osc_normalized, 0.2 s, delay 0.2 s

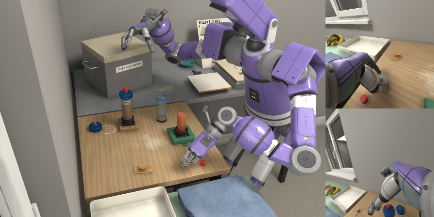R 441 -302 361, 36 70 -62, 92 -17 35, 96, tips 15 -12 123, 21 106 124, 4 106 125, -13 107 122. L 467 48 37, 18 -44 -88, -92 -39 0, 20, tips 15 -22 124, 15 -71 125, 7 -43 74, -10 -40 66. Base. Camera 1072 714 818, -50 -68 -53, -81 59 0

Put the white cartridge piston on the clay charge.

[0.000, 0.000, 0.000, 0.000, 0.000, 0.000, -1.00, 0.000, 0.000, 0.000, 0.000, 0.000, 0.000, 0.000, 0.000, 0.000, 0.000, 0.000, 0.000, 0.000, 0.000, 0.000, 0.000, 0.000, 0.000, 0.78, 0.000, 0.004, 0.001, -0.003, -0.002, 0.001, -0.003, 0.000, 0.014, 0.000, 0.005, 0.009, 0.000, 0.000, 0.000]
